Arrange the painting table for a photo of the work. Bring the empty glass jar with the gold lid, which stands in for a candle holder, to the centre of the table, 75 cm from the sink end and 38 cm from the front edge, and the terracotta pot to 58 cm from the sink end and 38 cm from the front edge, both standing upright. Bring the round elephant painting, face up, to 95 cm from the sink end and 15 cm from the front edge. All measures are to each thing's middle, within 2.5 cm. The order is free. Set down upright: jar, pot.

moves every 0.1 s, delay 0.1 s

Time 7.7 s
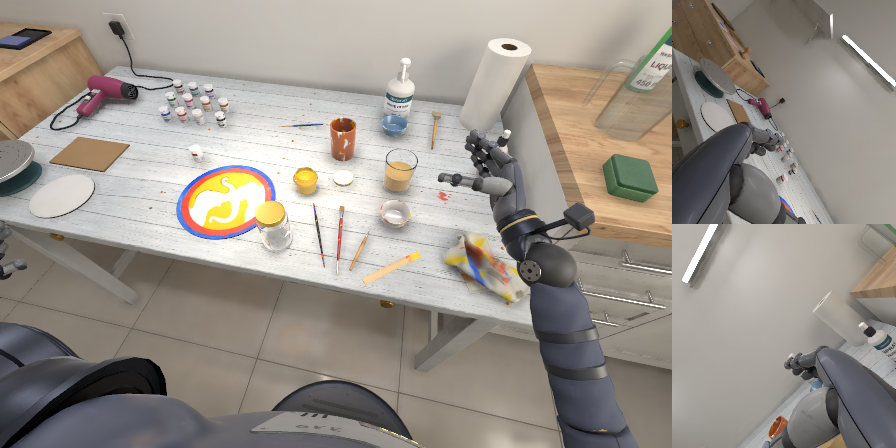C554 R556588351421493561561488578096t515488623i521606624m504606625r487607622l472604602e589627230 L376591309563495578578500437096t515512623i521394624m504394625r487393622l472396602e422615203

hold
L509502504498502502500
L522504510496504506500
L534506516493506510500
L543509520491508512500
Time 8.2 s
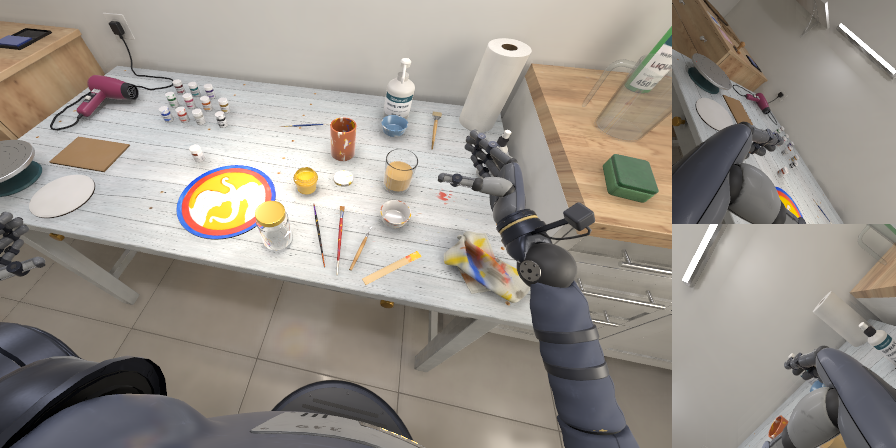C554 R556588351421493561561488578096t515488623i521606624m504606625r487607622l472604602e589627230 L385594313567505574574502433096t515512623i521394624m504394625r487393622l472396602e421614202

L547510522491509513500
L547510523491509514500
L548510523490509514500
L548509523490509514500
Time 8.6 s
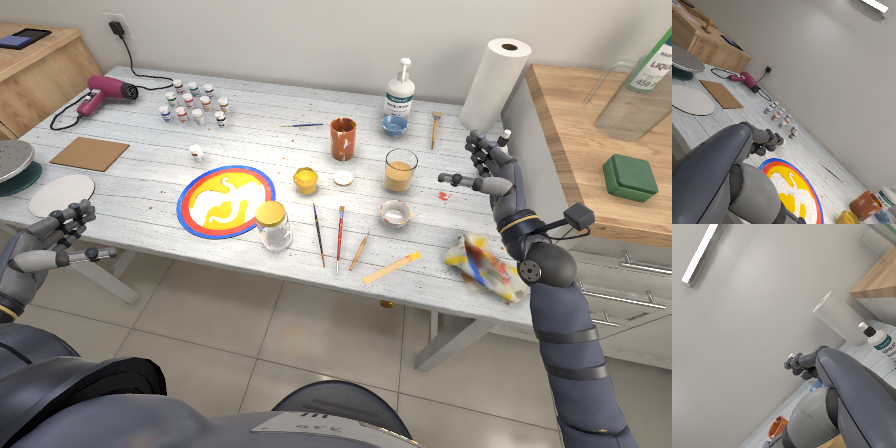C554 R556588351421493561561488578096t515488623i521606624m504606625r487607622l472604602e589627230 L407599322573529562563506423096t515512623i521394624m504394625r487393622l472396602e413609201

L548510523490509513500
L548511524490509513500
L548511525490509514500
L548511526490509514500
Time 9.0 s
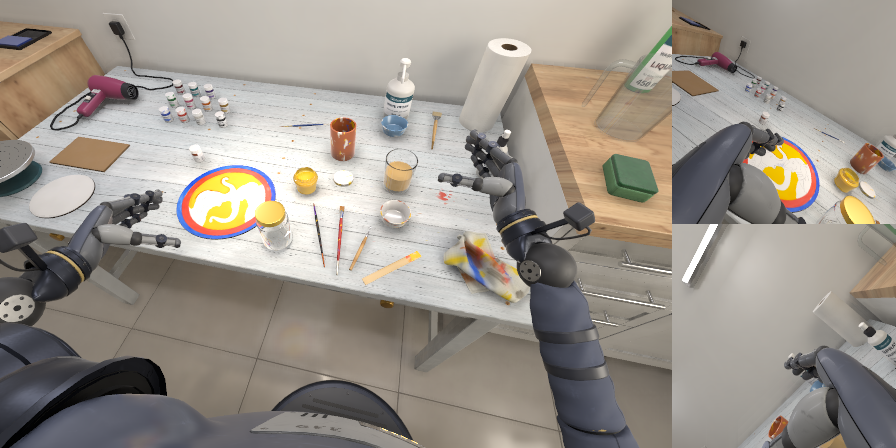C554 R556588351421493561561488578096t515488623i521606624m504606625r487607622l472604602e589627230 L426604331573549548552506415096t515512623i521394624m504394625r487393622l472396602e403609209

L547510525490509514500
L547509524491509514500
L543508520492508513500
L538507516493507511500
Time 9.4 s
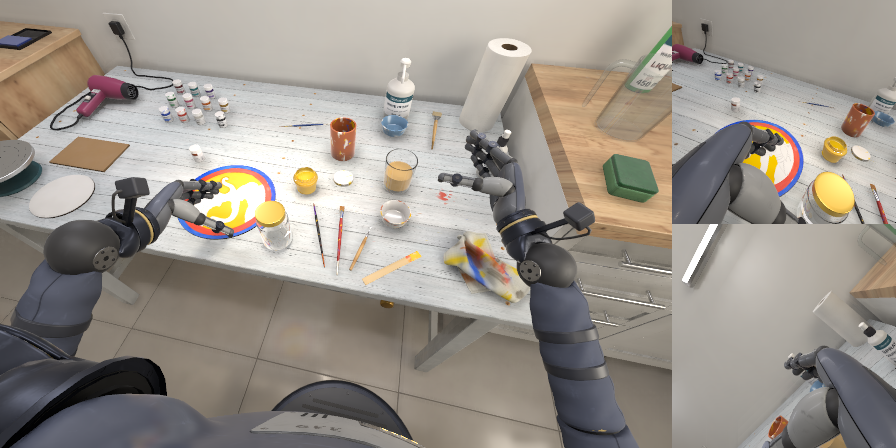C554 R556588351421493561561488578096t515488623i521606624m504606625r487607622l472604602e589627230 L449610342564571528538502407096t515512623i521394624m504394625r487393622l472396602e394615242

L526504509495505507500
L511501503498502503500
hold
hold
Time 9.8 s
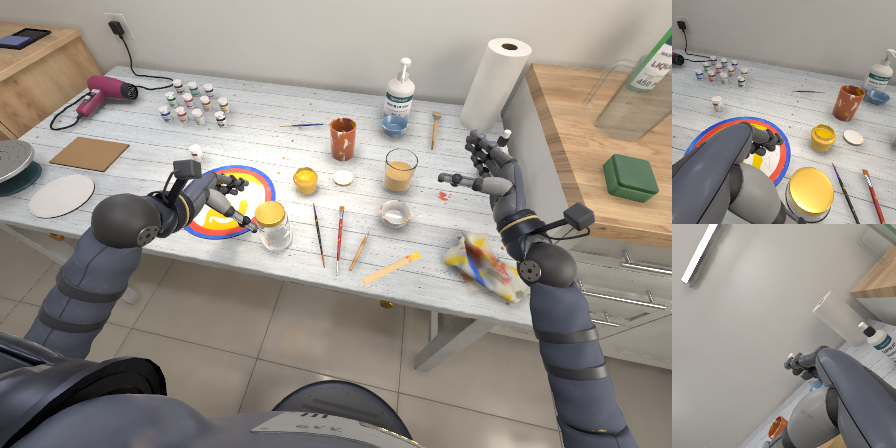C554 R556588351421493561561488578096t515488623i521606624m504606625r487607622l472604602e589627230 L455611344560577522534500406096t515512623i521394624m504394625r487393622l472396602e393616253

L501502500
L507514502500503500500
L512527504500506500500
L515533505500507500500
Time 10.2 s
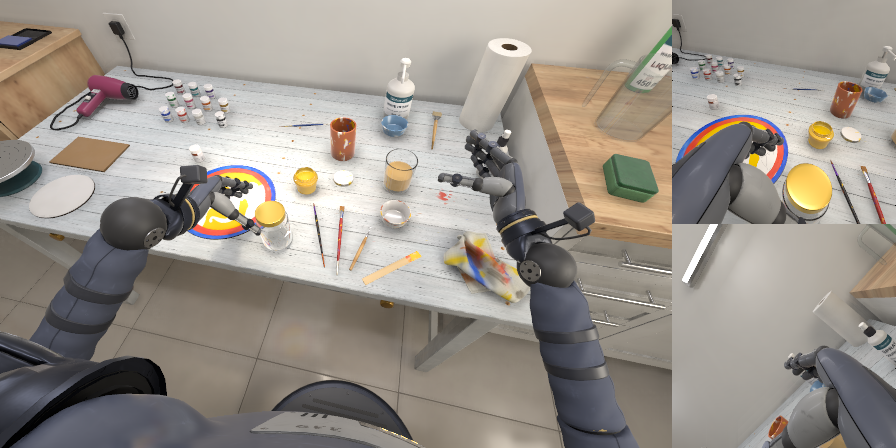C554 R556588351421493561561488578096t515488623i521606624m504606625r487607622l472604602e589627230 L458617345561577519529500404096t515512623i521394624m504394625r487393622l472396602e395617252

L516533505500507500500t500498501i500502501m500503500r500503500l500502501
L514529504500505500500t500494502i500503501m500502500
L510522503500504500500t500498501i500502501m500502500
L505512501m500501500
